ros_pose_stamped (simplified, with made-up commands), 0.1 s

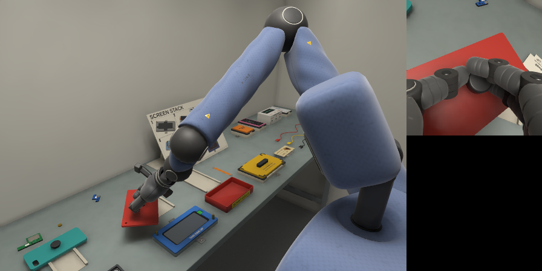R 635 183 104, 68 22 -70, 51 -83 23, 8, tips 0 -16 175, 15 0 171, -15 27 179. Base. Camera -87 397 632, 78 -50 -39, -54 -84 -1
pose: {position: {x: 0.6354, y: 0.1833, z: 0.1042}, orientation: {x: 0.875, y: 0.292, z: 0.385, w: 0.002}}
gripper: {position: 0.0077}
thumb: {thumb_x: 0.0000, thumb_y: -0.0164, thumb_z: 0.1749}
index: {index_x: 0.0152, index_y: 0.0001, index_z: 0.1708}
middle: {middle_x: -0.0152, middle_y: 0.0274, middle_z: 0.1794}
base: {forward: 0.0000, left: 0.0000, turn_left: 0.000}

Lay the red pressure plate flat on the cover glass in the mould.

pose: {position: {x: 0.6108, y: 0.1565, z: 0.1045}, orientation: {x: 0.908, y: 0.160, z: 0.380, w: 0.072}}
gripper: {position: 0.0000}
thumb: {thumb_x: 0.0000, thumb_y: 0.0036, thumb_z: 0.1659}
index: {index_x: 0.0152, index_y: 0.0000, index_z: 0.1708}
middle: {middle_x: -0.0152, middle_y: -0.0056, middle_z: 0.1664}
base: {forward: -0.0001, left: 0.0000, turn_left: 0.000}
